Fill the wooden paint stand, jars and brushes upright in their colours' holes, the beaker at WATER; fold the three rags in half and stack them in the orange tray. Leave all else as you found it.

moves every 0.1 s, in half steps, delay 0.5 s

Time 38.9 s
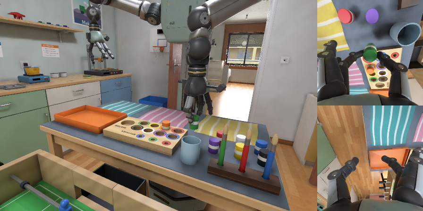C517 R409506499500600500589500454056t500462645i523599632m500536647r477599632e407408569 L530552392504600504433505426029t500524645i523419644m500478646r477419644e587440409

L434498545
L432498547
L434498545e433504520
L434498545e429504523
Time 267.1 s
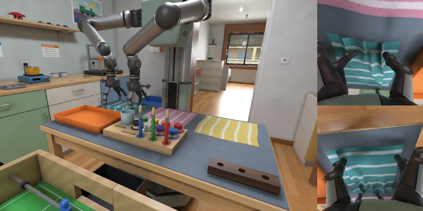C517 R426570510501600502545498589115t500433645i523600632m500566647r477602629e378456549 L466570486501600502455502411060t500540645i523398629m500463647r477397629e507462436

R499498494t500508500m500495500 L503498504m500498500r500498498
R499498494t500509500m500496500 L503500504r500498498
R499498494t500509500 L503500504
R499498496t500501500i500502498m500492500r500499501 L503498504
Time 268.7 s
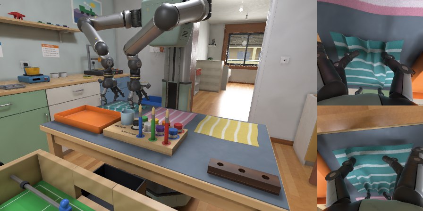C517 R423570505501600502545498589067t500455645i523598633m500540646r477602629e379455547 L466570489501600502455502411052t500536645i523398629m500466646r477399631e506463437

hold
hold
R502502500 L502502500
R502504500 L502506500
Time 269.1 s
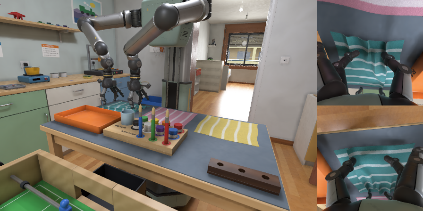C517 R423570504501600502545498589068t500456645i523598633m500542646r477602629e379455546 L466570489501600502455502411052t500536645i523398629m500466646r477397629e506463437

R504508501 L502508502
R504510501 L502510502
R502512502 L502512502
R502512500 L502512502
R502510500 L502512500
R502508500 L504512497
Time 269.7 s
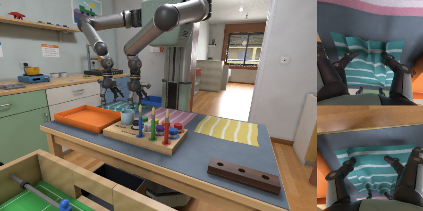C517 R423571504501600502545498589068t500456645i523598633m500542646r477602629e379456546 L466571489501600502455502411052t500536645i523398629m500466646r477397629e506463437

R502506500 L502506500t500501500
R502504502 L502504500
hold
R502504502 L502504502
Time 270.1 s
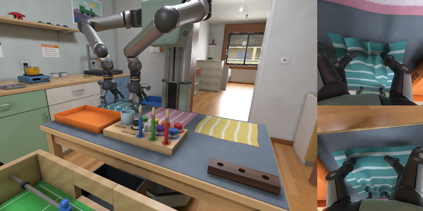C517 R423574504501600502545498589068t500456645i523598633m500542646r477602629e380457546 L466573489501600502455502411051t500534645i523398629m500466646r477397629e506465438

hold
hold
Rt500502500m500498500 Lt500499500m500501500
Rt500505500m500495500 Lt500495500m500505500
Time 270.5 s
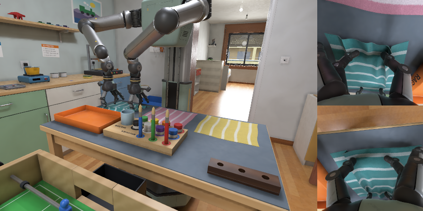C517 R423575504501600501545499589068t500456645i523598633m500542646r477602629e380458545 L466575489501600502455502411052t500535645i523398629m500466646r477397629e506466438

Rt500509500m500491500 Lt500492500m500508500
Rt500512500m500488500 Lt500488500m500512500
Rt500512500m500488500 Lt500501500m500512500
Rt500504500m500494500 L505504503t500502500m500512500
Rt500513497i500501499m500482496r500496503 Lt500490498i500502502m500511497r500501501
R503504505t500522495i500498501m500470491r500494505 Lt500480495i500505505m500521491r500504504
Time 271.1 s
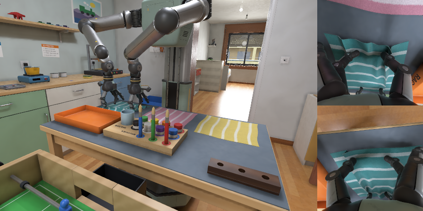C517 R423575504501600501545499589068t500457645i523598633m500542646r477602629e380458546 L466575489501600501455502411051t500535645i523398629m500466646r477397629e506466438

Rt500525493i500496504m500469489r500494505 Lt500472492i500506505m500527486r500507506
Rt500523494i500495504m500477492r500494505 Lt500476493i500506505m500521490r500507506
Rt500518496i500496503m500485496r500494505 Lt500483495i500506505m500513495r500507505
Rt500513497i500496503m500491498r500493504 Lt500487497i500507505m500510498r500507505
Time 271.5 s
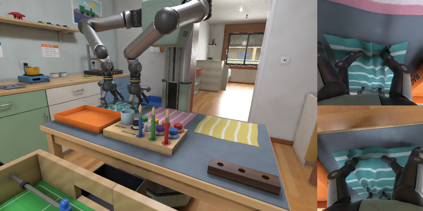C517 R423575503501600501545499589056t500462645i523598633m500535647r477602629e380458545 L466575489501600501455502411040t500534645i523398629m500477647r477397629e506466438

Rt500513497m500489497r500493504 Li500507505m500509497r500506504
Rt500514496m500488496r500493504 Lt500493499m500506499r500507504
Rt500512496m500491497r500493504 Lt500496500i500505503m500502501r500506504
Rt500508498m500495500r500493504 Lt500507503i500490493m500484507r500489491
